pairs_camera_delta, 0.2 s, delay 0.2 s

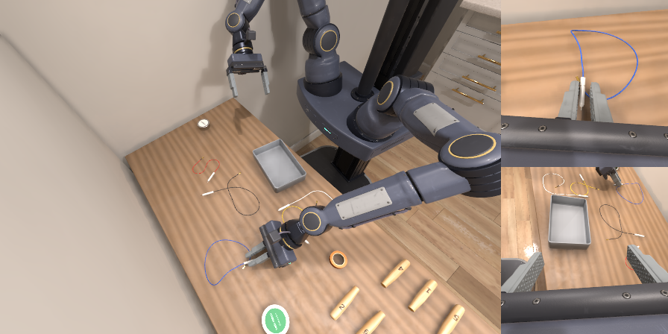R 4 -254 776, 21 98 5, -89 21 -40, 110. L 4 258 645, -70 58 41, -33 -77 54, 14. Camera 701, -8 -55 -83

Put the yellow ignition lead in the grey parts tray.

R: position x=+0 y=+0 z=+0 rotation rx=-0.1 ry=+0.0 rz=+0.0 | L: position x=+35 y=-44 z=-44 rotation rx=+0.0 ry=+3.0 rz=+3.7 grip=+5
